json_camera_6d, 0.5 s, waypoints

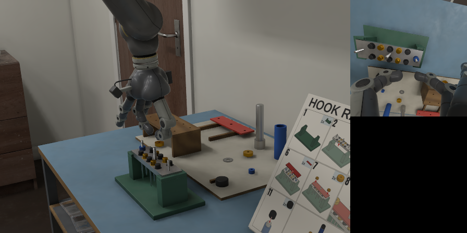R -50 47 1224, 10 94 33, -56 -22 80, 26, tips 0 -26 158, 30 124 157, 0 23 160, -30 124 158. Base. Camera 540, -5 -95 -31
{"arm": {"position": [-0.050, 0.047, 1.224], "rotation": [-0.822, 0.269, -0.502, -0.560, -0.223, 0.798], "gripper": 0.026, "thumb": [0.000, -0.026, 0.158], "index": [0.030, 0.124, 0.157], "middle": [0.000, 0.023, 0.160], "ring": [-0.030, 0.124, 0.158]}, "base": [0.000, 0.000, 0.000]}

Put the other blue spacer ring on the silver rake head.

{"arm": {"position": [0.130, 0.091, 1.243], "rotation": [-0.483, 0.303, -0.822, -0.873, -0.099, 0.477], "gripper": 0.025, "thumb": [0.000, -0.025, 0.158], "index": [0.030, 0.124, 0.157], "middle": [0.000, 0.023, 0.160], "ring": [-0.030, 0.125, 0.156]}, "base": [0.000, 0.000, 0.000]}
